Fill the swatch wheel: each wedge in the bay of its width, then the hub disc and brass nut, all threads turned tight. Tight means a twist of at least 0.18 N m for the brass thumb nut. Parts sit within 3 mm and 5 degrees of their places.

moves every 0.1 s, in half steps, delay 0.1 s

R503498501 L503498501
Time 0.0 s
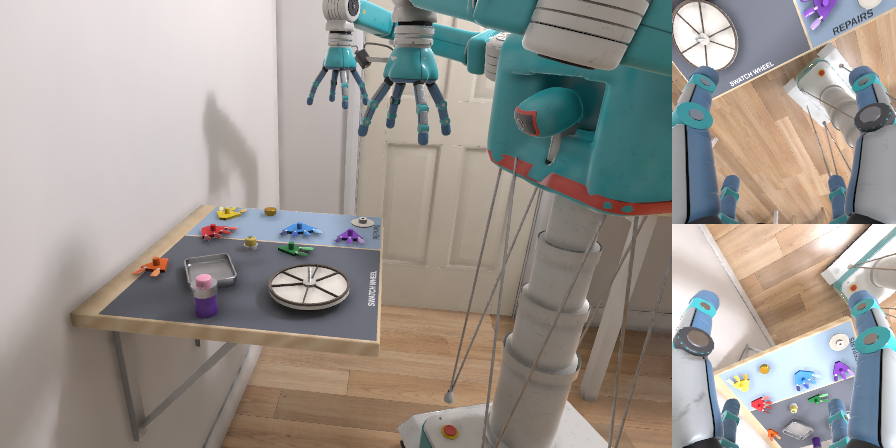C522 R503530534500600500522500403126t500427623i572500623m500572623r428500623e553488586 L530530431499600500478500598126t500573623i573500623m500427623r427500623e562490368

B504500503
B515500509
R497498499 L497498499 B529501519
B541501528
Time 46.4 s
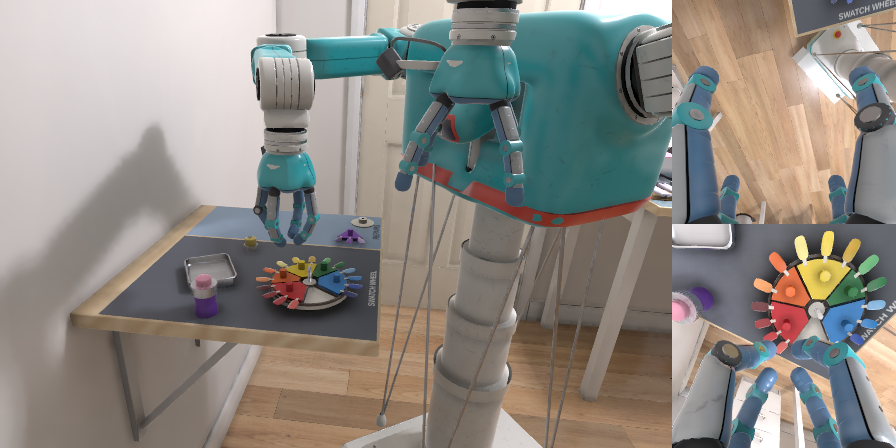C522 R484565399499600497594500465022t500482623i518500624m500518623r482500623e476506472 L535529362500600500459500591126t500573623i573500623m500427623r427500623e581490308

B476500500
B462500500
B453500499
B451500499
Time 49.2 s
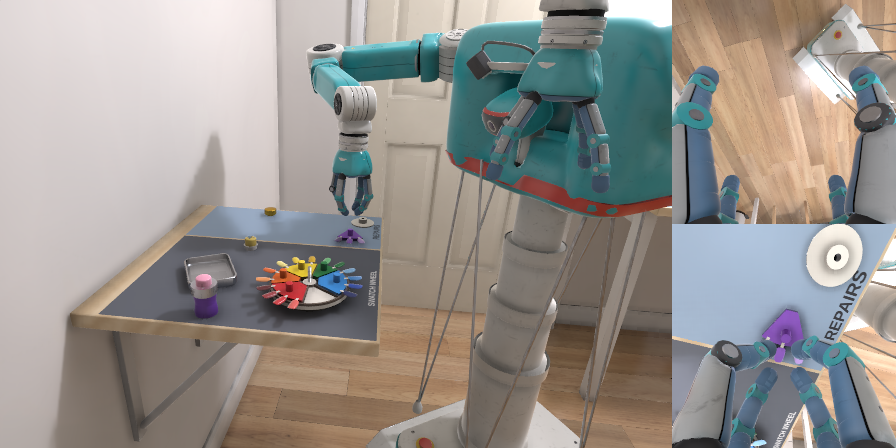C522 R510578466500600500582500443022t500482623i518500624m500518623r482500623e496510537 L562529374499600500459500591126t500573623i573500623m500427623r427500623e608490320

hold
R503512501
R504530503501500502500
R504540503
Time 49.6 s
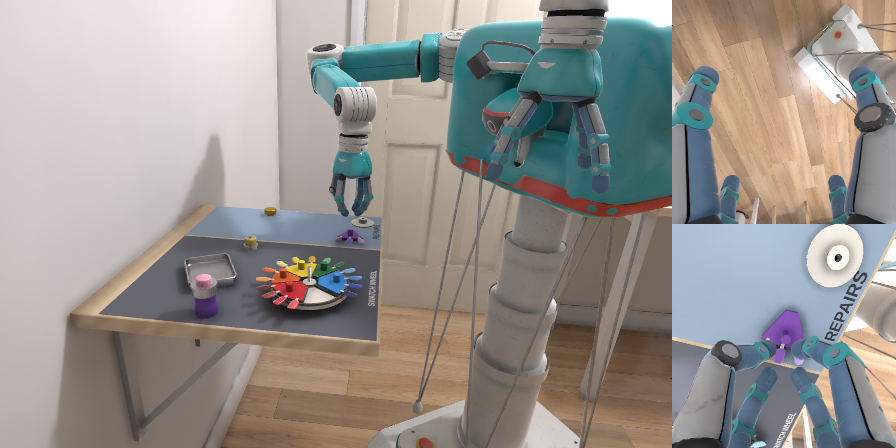C522 R510579466500600500582500443022t500482623i518500624m500518623r482500623e496511536 L562529374499600500459500591126t500573623i573500623m500427623r427500623e608490320

R503540501e502520495
R501534502
R503524501
R503512501
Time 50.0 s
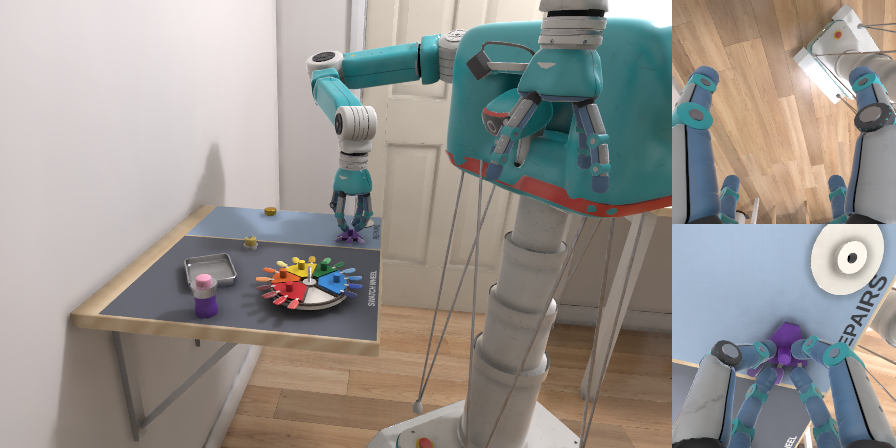C522 R510588467499600500582501443022t500482623i518500624m500518623r482500623e497516535 L562529374499600500459500591126t500573623i573500623m500427623r427500623e608490320

hold
hold
hold
Rt500506500i494500500m500495500r505500500
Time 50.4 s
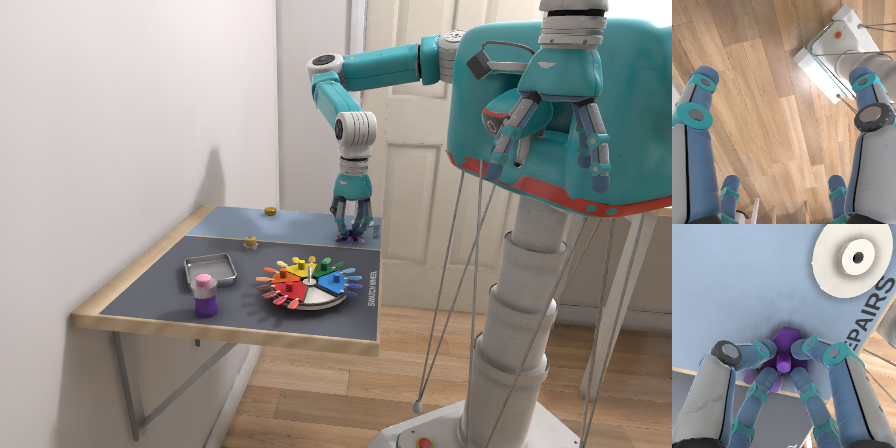C522 R511590467499600500582501443022t500482623i518500624m500518623r482500623e497517535 L562529374499600500459500591126t500573623i573500623m500427623r427500623e608490320

hold
Rt500506500i494500500m500494500r505500500
Rt500506500i493500499m500494500r505500500
Rt500506500i494500500m500494500r505500500
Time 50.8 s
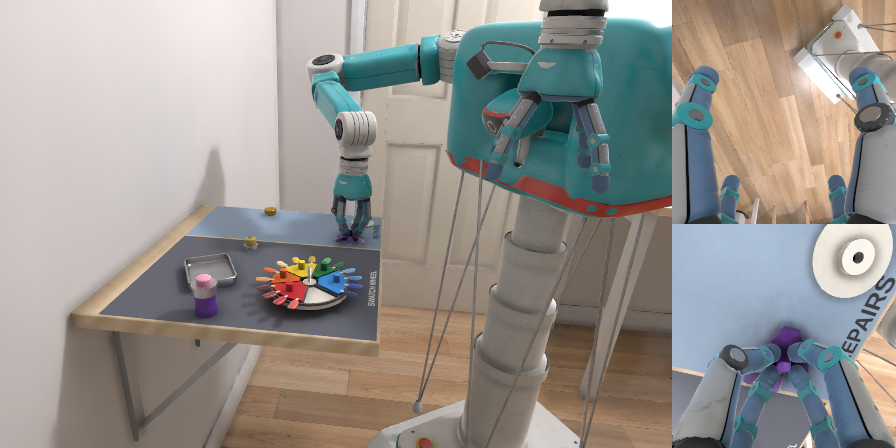C522 R511590467499600500582501443012t500487623i513500624m500513624r486500623e497517535 L562529374499600500459500591126t500573623i573500623m500427623r427500623e608490320

Rt500502500i494500500m500498500r505500500
Rt500504497i494500496m500493496r505500497
Rt500508494i488500492m500487492r511500493
Rt500512492i483500488m500482488r517500489
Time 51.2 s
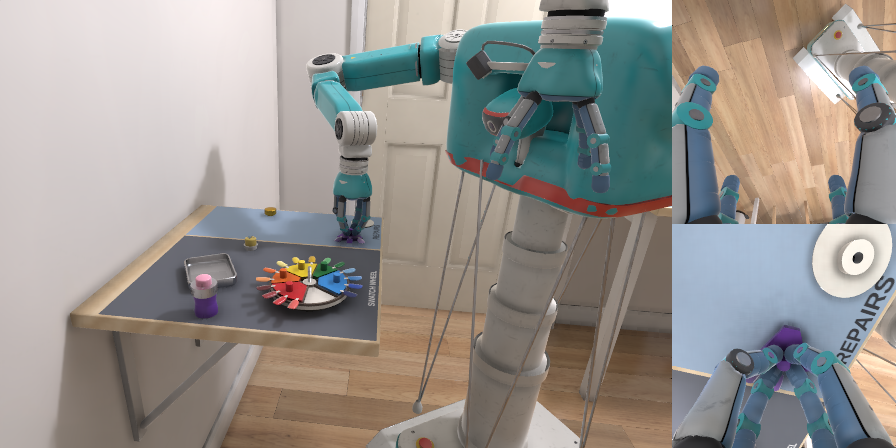C522 R511590467499600500582501443009t500489624i510500625m500512624r488500624e497517535 L562529374499600500459500591126t500573623i573500623m500427623r427500623e608490320

Rt500512493
R503488501m500483490
R501472502
R499454498500498500500
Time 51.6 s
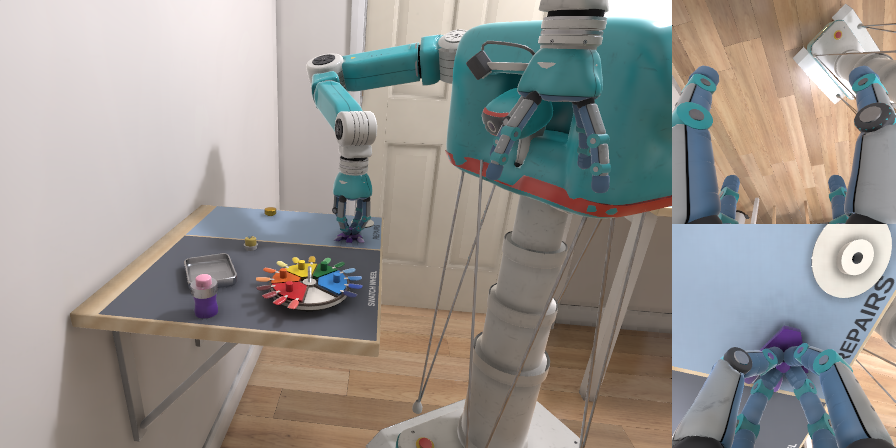C522 R511589467499600500582501443006t500490623i509500623m500510623r489500623e497517535 L562529374499600500459500591126t500573623i573500623m500427623r427500623e608490320

R500442496500496500500
R495440475500492500500
R489448447502486499500
R485464419502484499500
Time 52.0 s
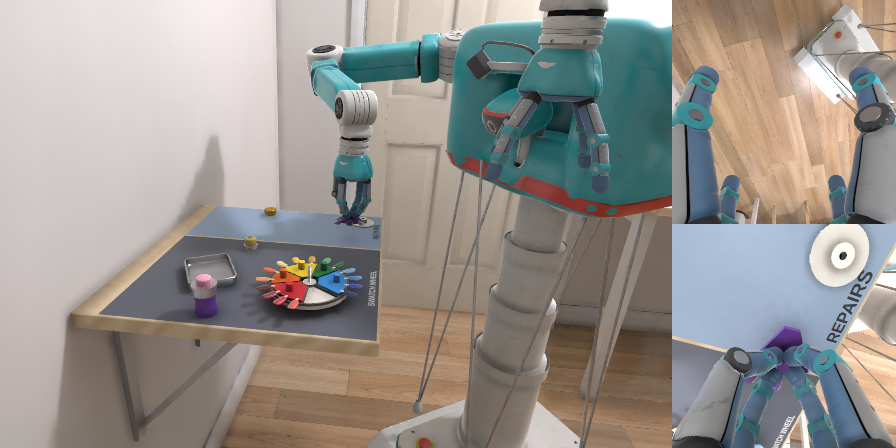C522 R510579464499600500584501446006t500491623i509500623m500510623r489500623e496511534 L562529374499600500459500591126t500573623i573500623m500427623r427500623e608490320

R483482402500482500500
R482494396498482501500
R479498395498482501500
R479498395500482500500
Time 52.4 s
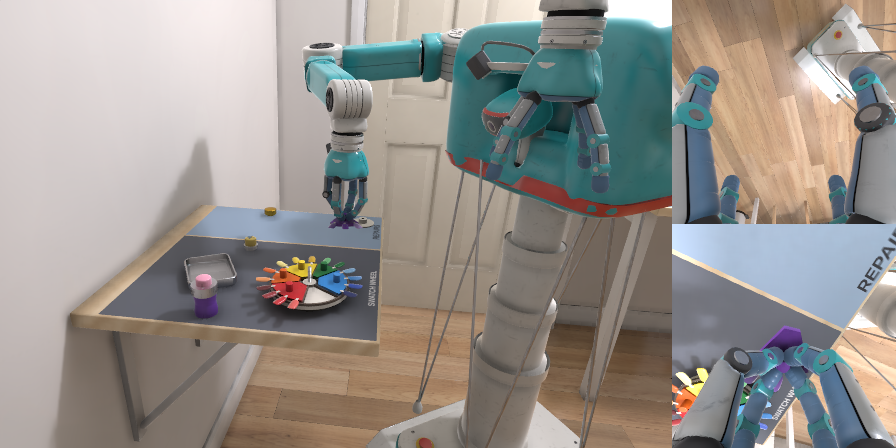C522 R506574444499600501590501457006t500491623i509500623m500510623r489500623e495510515 L562529374499600500459500591126t500573623i573500623m500427623r427500623e608490320

R481498394500482500500
R481498394498482501500
R479498395498482501500
R481498399498482501500
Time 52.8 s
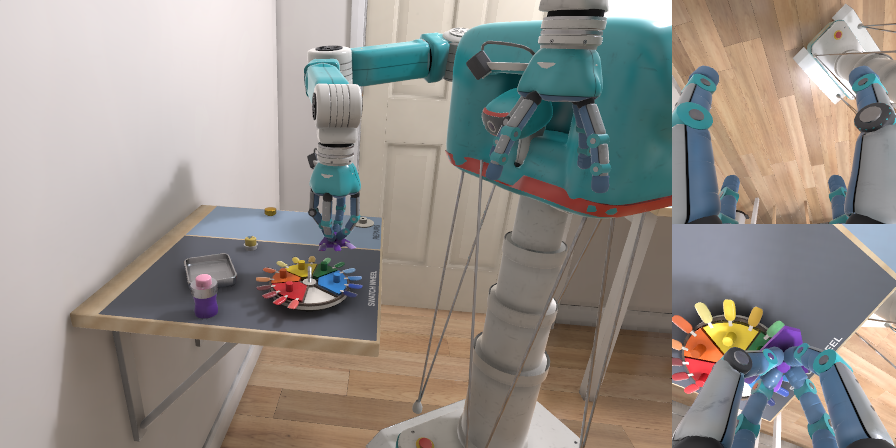C522 R501574421500600501595501470006t500491623i509500623m500510623r489500623e500511493 L562529374499600500459500591126t500573623i573500623m500427623r427500623e608490320

R482500405498484501500
R484502422498488501500
R488506445499492503500
R492506468499494503500
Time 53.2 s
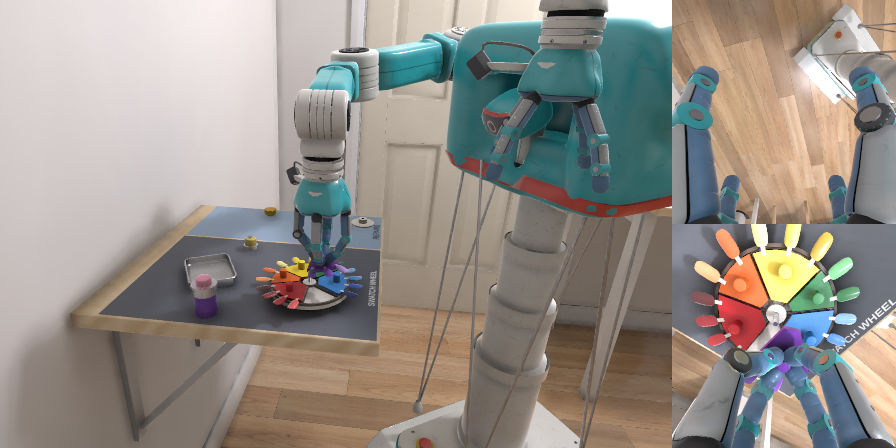C522 R497574401500600501598500481006t500491623i509500623m500510623r489500623e513512471 L562529374499600500459500591126t500573623i573500623m500427623r427500623e608490320

hold
R499498498498500501500
hold
hold
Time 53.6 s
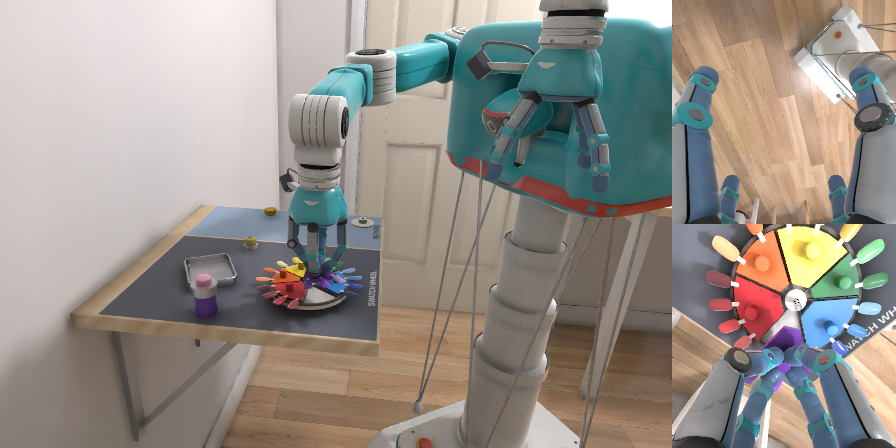C522 R496575397499600501599501484006t500491623i509500623m500510623r489500623e518512465 L562529374499600500459500591126t500573623i573500623m500427623r427500623e608490320

R503510501498500501500
R505522502497498499500
R504526503
R503524501497498499500
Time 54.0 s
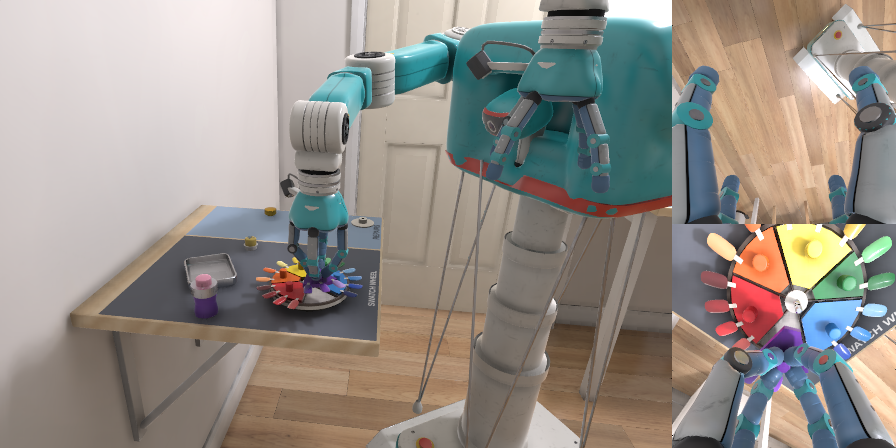C522 R496578397500600499599500485006t500491623i509500623m500510623r489500623e518514466 L562529374499600500459500591126t500573623i573500623m500427623r427500623e608490320

R503522501
R503518501
R503512501
R503508501
